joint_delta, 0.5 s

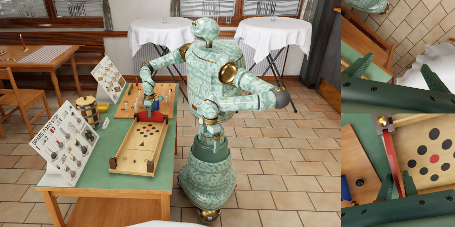R joints 68 39 -80 115 102 -112 146, 399 -143 86, 0 0 -100, 59 81 0, 24. L joints 36 94 -34 125 122 -101 65, 337 422 199, 0 0 -100, 0 100 0, 110. Torso joints 340. Base. Camera 933 1218 942, -39 -77 -51, -89 46 -2

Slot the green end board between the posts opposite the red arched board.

R598543505558627456518500 L500500500501500499501500 B500500500
